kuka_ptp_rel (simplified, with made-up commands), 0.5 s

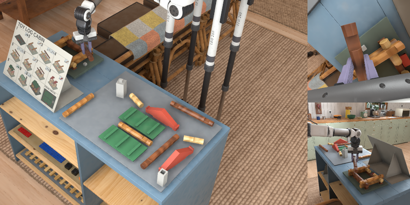R joints 89 99 -98 105 -82 80 -53, 631 -295 107, -1 2 -100, 93 -38 -1, 25. Torso joints 650. Base. Camera 1653 1036 1360, -55 -46 -70, -67 74 5

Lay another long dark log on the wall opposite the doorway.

PTP_REL {A1 6.03, A2 -1.91, A3 -0.26, A4 -7.18, A5 -0.75, A6 0.79, A7 -34.34}
GRIP(0.0)
